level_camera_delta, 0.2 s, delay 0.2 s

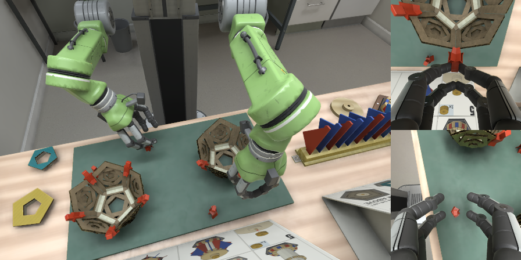R -129 518 369, 50 87 2, 4 0 -100, 38, tips 18 -27 147, 18 27 147, -18 27 146, -18 -27 147. L 129 483 198, 2 100 -6, 97 0 23, 6, tips 18 9 145, 18 -13 146, -18 -4 144, -18 5 145. Base. Camera 609, 1 80 59, 100 -1 0

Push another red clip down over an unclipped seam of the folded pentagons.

R500505500500500500500t500500500i500499500m500500500r500500500 L500500501500500500494t500470481i500544468m500539469r500461469
